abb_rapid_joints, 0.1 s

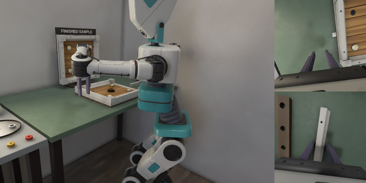R joints 77 115 -89 101 -86 78 104, 220 -624 14, 0 0 -100, 87 -49 0, 53. L joints 90 18 -82 89 -90 98 -140, 466 41 94, 0 0 -100, -52 -85 0, 45. Torso joints 283. Base. Camera 0 1104 476, 13 -94 -30, -99 -15 6
T_ROB_R: MoveAbsJ [76.6,114.9,-89.0,100.5,-86.2,78.0,104.4], vmax, fine, tool0;
T_ROB_R: g_MoveTo 53.0;
T_ROB_L: MoveAbsJ [90.3,17.8,-82.1,89.0,-89.9,97.7,-140.4], vmax, fine, tool0;
T_ROB_L: g_MoveTo 45.2;
Set_torso [282.8];
Set_base [0.0,0.0,0.0];

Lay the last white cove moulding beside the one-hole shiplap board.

T_ROB_R: MoveAbsJ [76.6,114.9,-88.9,100.6,-86.2,78.2,104.5], vmax, fine, tool0;
T_ROB_R: g_MoveTo 29.0;
